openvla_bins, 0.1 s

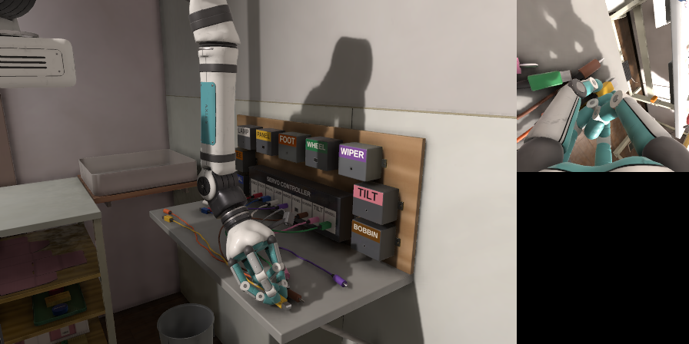R 32 232 698, 47 83 -29, -65 10 -76, 13, tips 0 -15 149, -20 6 98, 10 14 147, -5 11 146, 9 3 130. Base. Camera 415, -2 -97 -24

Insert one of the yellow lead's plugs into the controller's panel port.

128 128 128 128 128 128 0 128 128 128 128 128 128 128 128 128 128 128 128 128 128 128 128 128 128
